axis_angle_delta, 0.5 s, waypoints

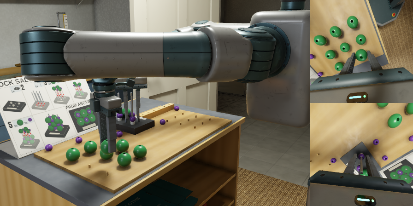R 670 0 83, 0 0 -100, 71 70 0, 35. L 489 309 97, 0 0 -100, -95 30 0, 47. Base. Camera -219 942 502, 61 -75 -27, -78 -63 -2

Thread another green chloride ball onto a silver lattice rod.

right position: 0.0 -1.4 10.8; rotation: 0.02 -0.05 1.00 2.5
left position: 5.6 -8.0 6.4; rotation: -0.02 -0.01 1.00 17.9; gripper: 4.2
base: 0.0 0.0 0.0
